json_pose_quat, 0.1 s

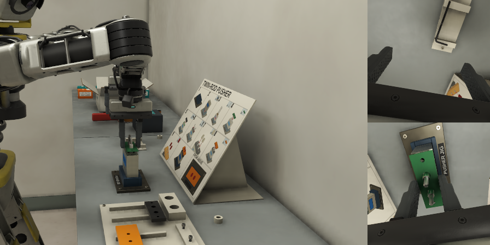R 355 -73 115, 0 0 -100, -100 0 0, 32. L 383 256 142, 0 0 -100, 100 0 0, 110. Base. Camera 193 -1206 436, 26 94 -22, 97 -26 3
{"right": {"position": [0.355, -0.073, 0.115], "rotation": [0.001, 0.706, -0.708, 0.000], "gripper": 0.032}, "left": {"position": [0.383, 0.256, 0.142], "rotation": [0.000, -0.708, -0.707, 0.000], "gripper": 0.110}, "base": [0.000, 0.000, 0.000]}

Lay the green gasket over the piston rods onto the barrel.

{"right": {"position": [0.355, -0.073, 0.109], "gripper": 0.028}}
